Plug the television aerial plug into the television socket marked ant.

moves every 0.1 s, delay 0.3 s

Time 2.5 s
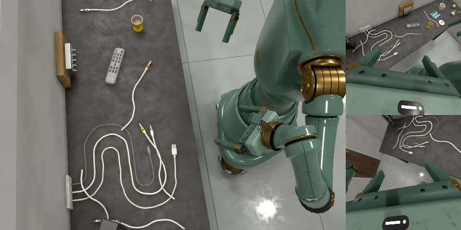C569 R535754412471562427435543562110e543737523 L541734330439567542560503580110e605760287

hold
B500500494
B500500480
B500500462
B500500448
B500500439
B500500439
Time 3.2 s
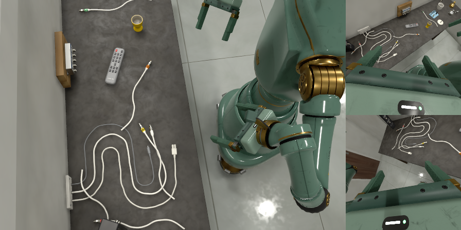C569 R535754415469562428437543565110e546737524 L538734333441567545563503578110e601760287

B500500446
B500500460
B500500478
hold
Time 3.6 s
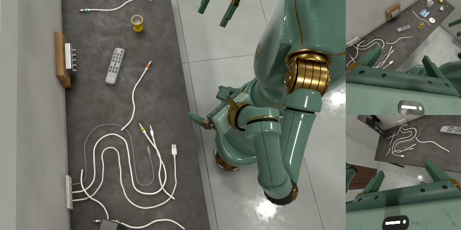C569 R536754430457562434449543574110e564737535 L524734348449567554575503566110e580760292

hold
hold
hold
hold
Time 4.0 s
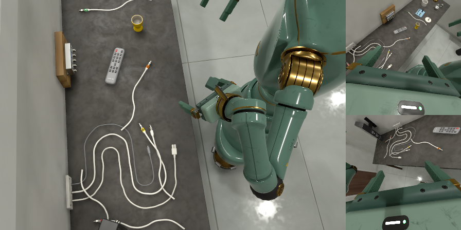C569 R536754435453562437453543577110e573737539 L520734354453567557579503562110e570760295

hold
L499501502500503500500
L496503505501506499500
L493505507501509498500
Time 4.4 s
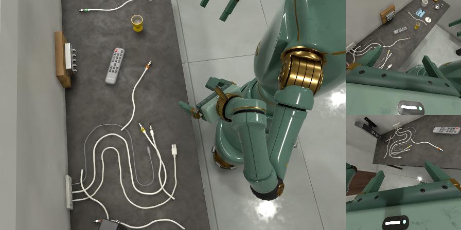C569 R536754435453562437453543577110e573737539 L521734354452567557578503562110e570760295

L490507509502512498500
L488509512503515498500
L486512515504517498500
L483516517506519499500
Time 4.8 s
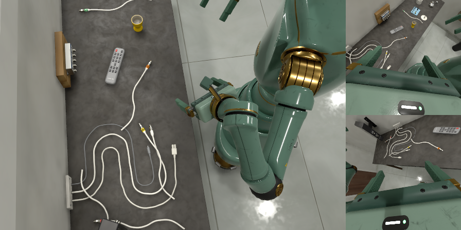C569 R536754435453562437453543577110e573737539 L518736356460567562584501554110e570760295

L480520518508519498500
L478524518510518498500
L476529518511515499500e493503504
L475535517512513499500e494502503
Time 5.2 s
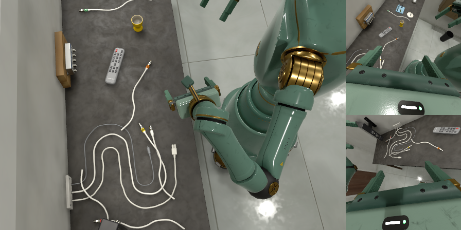C569 R536754435453562437453543577110e573737539 L512742362479564574595496530110e567759296

R501499500 L474541514512510499500e493501503
L474547511511506500500e493502504
L474554508509502500500e495502504
L476559503506498501500e495501503
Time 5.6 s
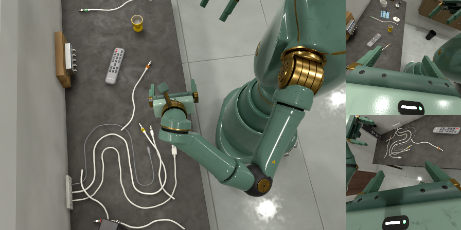C569 R536754435453562437453543577110e573737539 L502755370499552586599490508110e563759298

L479563497504496501500e496501502
L482565491501494502500e497501502
L486566485498493502500e496500502
L490564480495492503500e498500501
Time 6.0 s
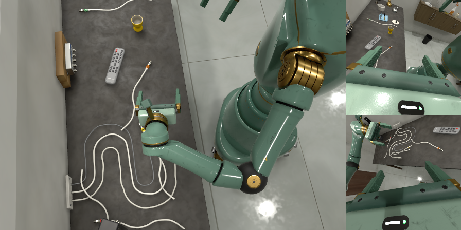C569 R536754435453562437453543577110e573736539 L491779372501542591599490504110e560760300

L494560477493493503500e499499500
L497554476492494503500e498498500
L499547475491494502500e499498500
L501537478492495502500e500498499
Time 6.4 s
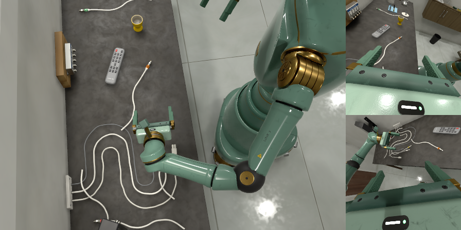C569 R536754434453562437453543577110e573736539 L486806365491545589599493513110e558761301

L503528482493497502500e500499499
L502518487495498501500e500498499
L501510493
L500503498
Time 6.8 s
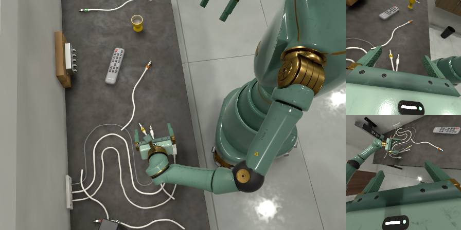C569 R536754434453562437453543577110e573736539 L486824355484554583598498521110e558760301

hold
hold
hold
hold
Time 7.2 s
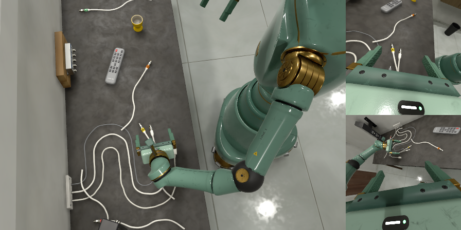C569 R536754434453562437453543577110e573737539 L486828353482556581598500522110e558760301

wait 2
L499506505500499500460
L497515511499497500460
L495523515499496501463
L494527516500496501468
L495526515500497500500
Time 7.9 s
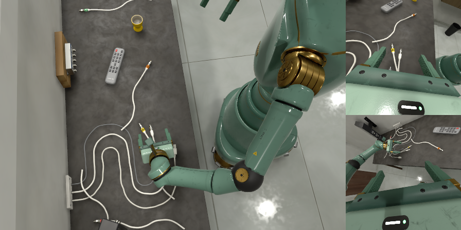C569 R536754434453562437453543577110e573737539 L486830354482556581597500523075e557761301

L496523511499498500485
L498516507
L500510504
L500504501
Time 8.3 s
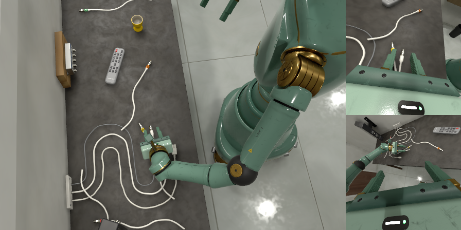C569 R536754434453562437453543577110e573737539 L484841360478557579596500527025e556769307

hold
hold
L500500500500500500497
hold
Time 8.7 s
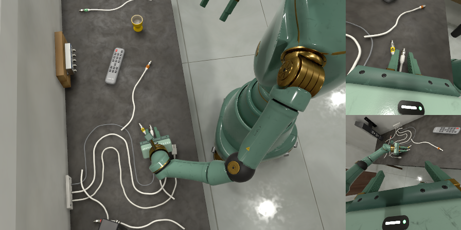C569 R536754434453562437453543577110e573737539 L483844362477557579596501528023e555772310

hold
hold
hold
hold
L501503500501501500500
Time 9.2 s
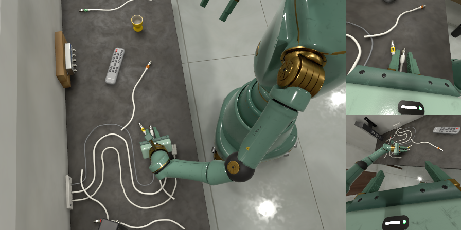C569 R536754434453562437453543577110e573737539 L483845362477557579596500528020e555772310

L502506499
L501507499501501500500
L501506499
L501504500
hold
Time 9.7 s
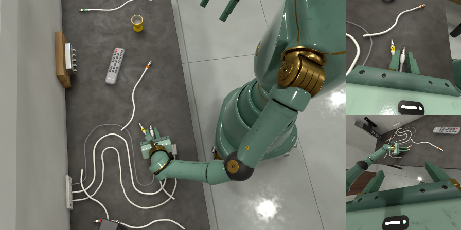C569 R536754435453562437453543577110e573737539 L483846362478556580596500527020e554773311

L501503500499500499480
hold
L501503501
hold
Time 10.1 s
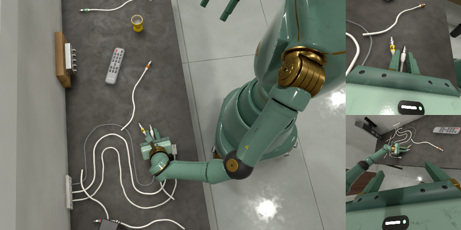C569 R537753435453562437453543577110e573737539 L483847361478556580596501526020e554774313

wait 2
L504495500499497499500
L507485499499492499500
L505475496500487500500
L504470493501484500500
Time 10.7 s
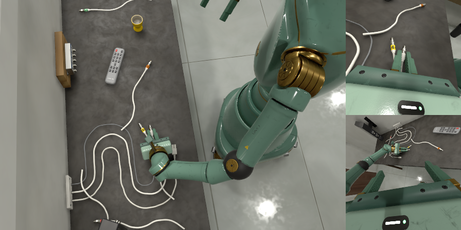C569 R537754434453562437453543577110e573737539 L483847361478556580596500527011e554774312

L501469490501482500500
L498470488501481500500
L496474487501481500500
L494477486500481499500
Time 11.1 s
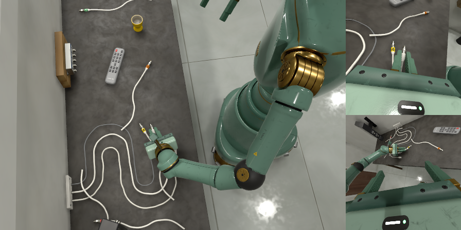C569 R537753434453562437453543577110e573737539 L485837359463557573589500545011e564763299

L493479485500480499500
L493481485500480500500
L493483485500481500500
L492483484500481500500
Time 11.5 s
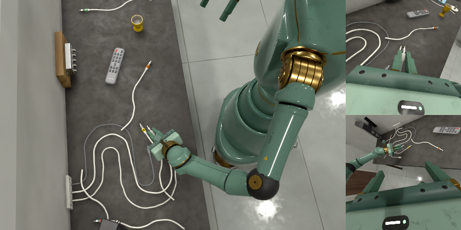C569 R536754434453562437453543577110e573737539 L483827354446557562575500566011e567755294

L492483484500481500500
L493483484500481500500
L494484482499480500500
L494487482499480499500
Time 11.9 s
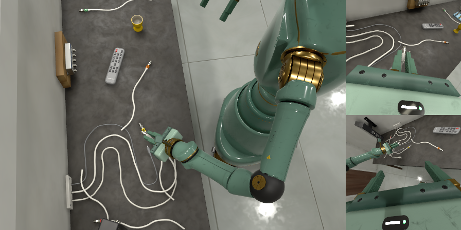C569 R536754434453562437453543577110e573737539 L480819348431556545554499584011e567745291

L494489482500481499500
L494489482500481500500
L494489482499480500500
L494490482499480500500
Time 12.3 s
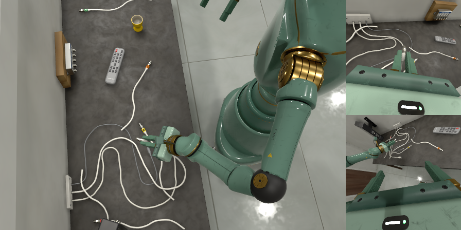C569 R536754434453562437453543577110e573737539 L477813340421557523528500596011e566739291

L494490482500481500500
L494490481500481500500
L495490481500480500500
L496490482499480500500
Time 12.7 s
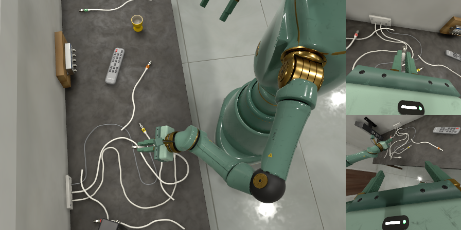C569 R536754434453562437453543577110e573737539 L475808333418557500500500600011e565740291

L496491482499480500500
L496492482500480499500
L496494481500480500500
L496496481500480500500
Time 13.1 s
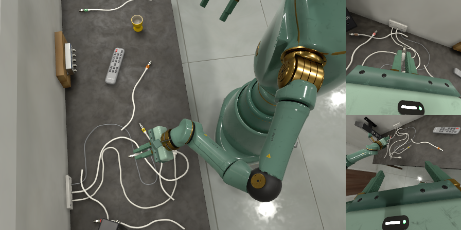C569 R536754434453562437453543577110e573737539 L472804325421556477472499596011e564744292

L497497481499481500500
L497498482499481500500
L498498482500480500500e491525515
L498498482500480500500e490524516
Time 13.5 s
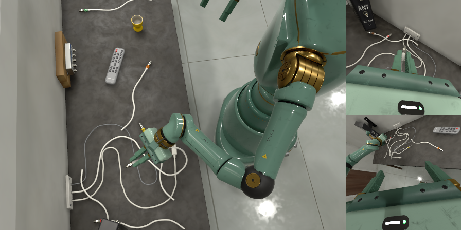C569 R536754434453562437453543577110e573737539 L471802317431557456446499584011e561751295

L498498483500480500500
L498498483500480500500
L499498483500481500500
L499498484499482500500
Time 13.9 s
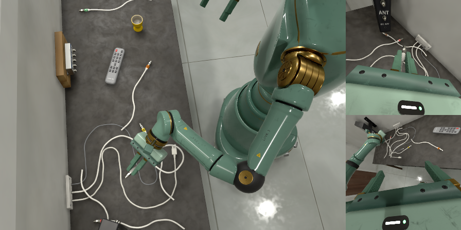C569 R536754435453562437453543577110e573737539 L470801310446557438425500566011e557760301

L499498486499483500500
L499498489500486500500
L500498493500491500500
L501499496500495500500
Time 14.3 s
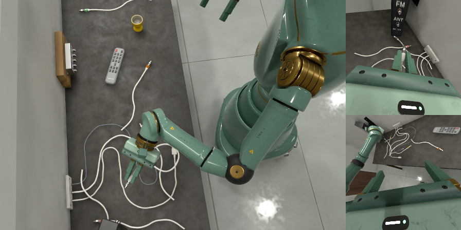C569 R536754434453562437453543577110e573737539 L469801303465557426410500543011e552767309

hold
L500499499
hold
hold
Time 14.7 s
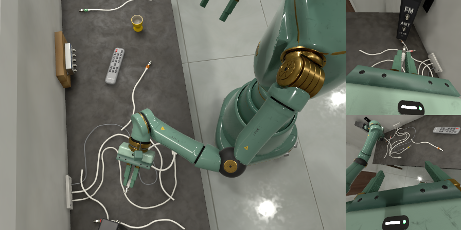C569 R536754434453562437453543577110e573737539 L469800299476557421404500529011e548769313

hold
L500501492
L499503483
L497506476500501500500
L497508473
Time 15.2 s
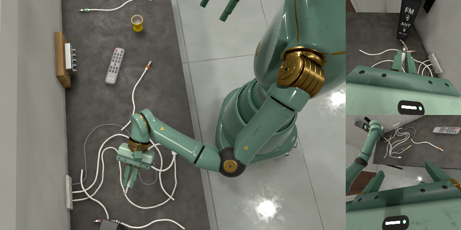C569 R536754435453562437453543577110e573737539 L469800299477557421404500528011e548769313

L496508475
L496508480
L497506487
L498504492
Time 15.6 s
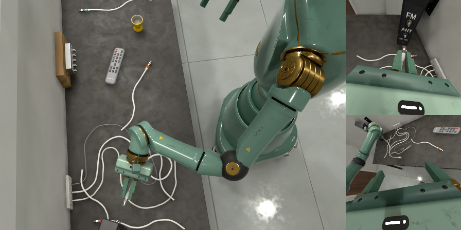C569 R536754434453562437453543577110e573737539 L468803288476557421404500529011e549766310

L499502497
hold
hold
hold
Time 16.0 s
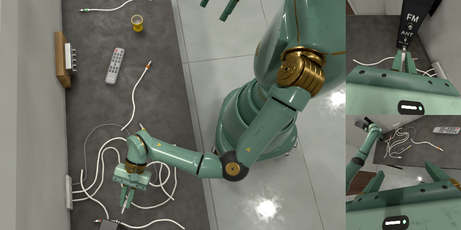C569 R536754435453562437453543577110e573737539 L466806283476557421404500529011e549765309

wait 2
L499500494499500500500
L497500488498500500500
L497499487
L497499490
L498499491
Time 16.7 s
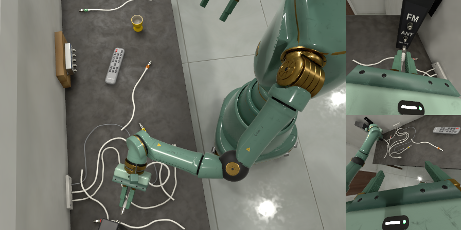C569 R536754435453562437453543577110e573737539 L466806283476556421404500529011e549765309

L498499492
L498499493
L498499491
L497499490
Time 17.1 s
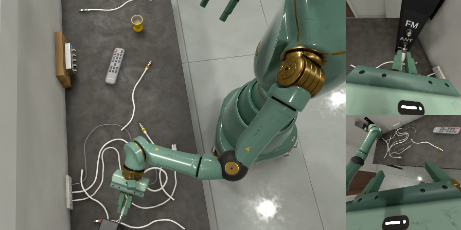C569 R536754434453562437453543577110e573737539 L465806278476555420404501529011e548764309

L497500489
L497500489
hold
L499499495
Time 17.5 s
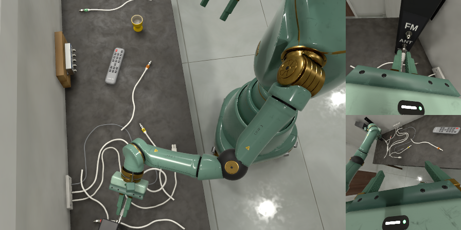C569 R537753435453562437453544577110e573737539 L464806277477557421404501529011e547763310

L500499498
L501499501
L502499502
L502499502
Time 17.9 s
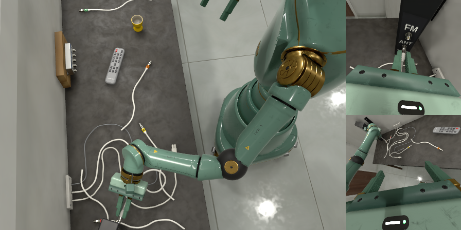C569 R536754435453562437453543577110e573737539 L464806276476556421404501529011e547763310

hold
hold
L501499501
L501499500500500500525
hold
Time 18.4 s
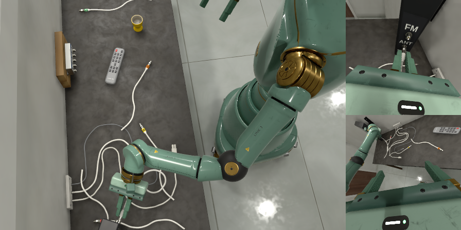C569 R536754434453562437453543577110e573737539 L464806276476555420404500529011e548764309

hold
hold
L500499501500500500515
L503494507
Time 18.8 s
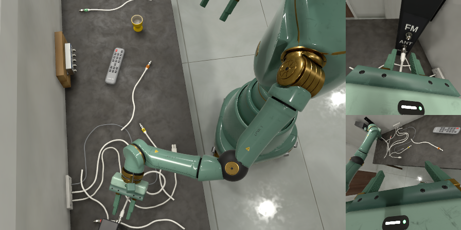C569 R536754435453562437453543577110e573737539 L464806276476555420404500529036e548763309

L505488515500500500515
L507481523500502500500
L508476529500505500514
L509473532500509500500
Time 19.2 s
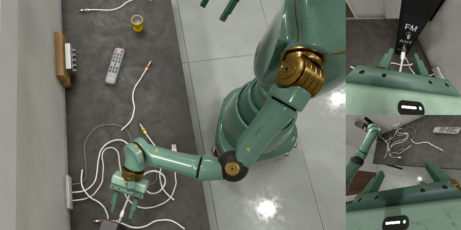C569 R536754434453562437453543577110e573737539 L465805278476555420404500530065e548763309

L509471533500512500515
L509471532500512500500
L508473530500512499515e506486490
L506479524501509499500
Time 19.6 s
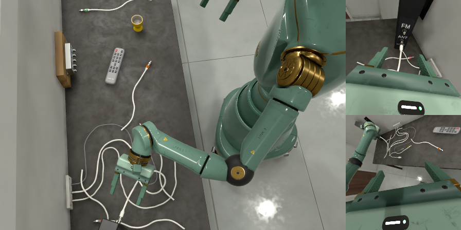C569 R536754434453562437453543577110e573737539 L468795290468555423408500539093e552762306

L504485517501506499500
L502492509
L501497503500501500500
hold
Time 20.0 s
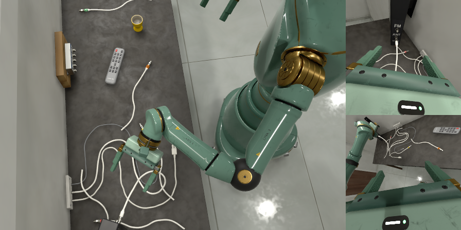C569 R536753435453562437453543577110e573736539 L470785302457556429415500552110e555757301

hold
hold
hold
hold
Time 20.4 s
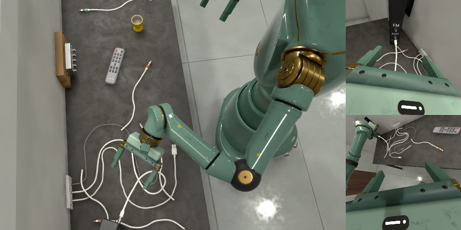C569 R536754434453562437453543577110e573736539 L471784303456556430416500554110e555757301

hold
hold
hold
hold
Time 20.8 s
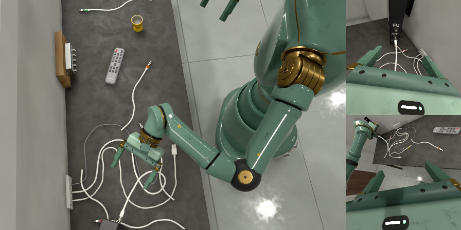C569 R536754435453562437453543577110e573736539 L471784303456556430416500554110e555757301

hold
hold
hold
hold
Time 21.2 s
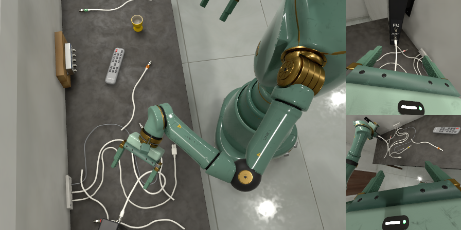C569 R536754434453562437453543577110e573736539 L471784303456556430416500554110e555757301

done
